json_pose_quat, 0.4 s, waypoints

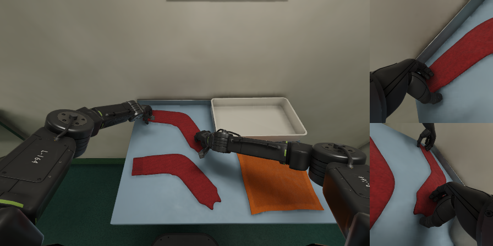R 518 -73 14, 4 2 -100, 89 45 5, 49, tips 13 8 105, 18 70 106, 3 70 105, -10 71 102, -23 72 92. L 684 192 14, 6 -1 -100, -99 11 -6, 45, tips 12 -10 104, 18 -69 105, 3 -69 105, -10 -69 102, -23 -71 92. Base. Head 0 52. Camera 128 0 674, 62 0 -78, 0 -100 0
{"right": {"position": [0.518, -0.073, 0.014], "rotation": [0.013, 0.523, 0.852, 0.022], "gripper": 0.049, "thumb": [0.013, 0.008, 0.105], "index": [0.018, 0.070, 0.106], "middle": [0.003, 0.070, 0.105], "ring": [-0.010, 0.071, 0.102], "little": [-0.023, 0.072, 0.092]}, "left": {"position": [0.684, 0.192, 0.014], "rotation": [0.020, -0.668, 0.743, -0.022], "gripper": 0.045, "thumb": [0.012, -0.010, 0.104], "index": [0.018, -0.069, 0.105], "middle": [0.003, -0.069, 0.105], "ring": [-0.010, -0.069, 0.102], "little": [-0.023, -0.071, 0.092]}, "base": [0.000, 0.000, 0.000], "head": [0.000, 0.899]}

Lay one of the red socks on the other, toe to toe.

{"right": {"position": [0.522, -0.071, 0.012], "rotation": [0.013, 0.524, 0.851, 0.023], "gripper": 0.037, "thumb": [0.013, 0.013, 0.105], "index": [0.018, 0.062, 0.106], "middle": [0.003, 0.062, 0.105], "ring": [-0.010, 0.062, 0.102], "little": [-0.023, 0.064, 0.092]}, "left": {"position": [0.687, 0.191, 0.012], "rotation": [0.021, -0.669, 0.742, -0.023], "gripper": 0.024, "thumb": [0.013, -0.015, 0.104], "index": [0.018, -0.060, 0.105], "middle": [0.003, -0.060, 0.105], "ring": [-0.010, -0.060, 0.102], "little": [-0.023, -0.062, 0.092]}, "head": [-0.002, 0.899]}
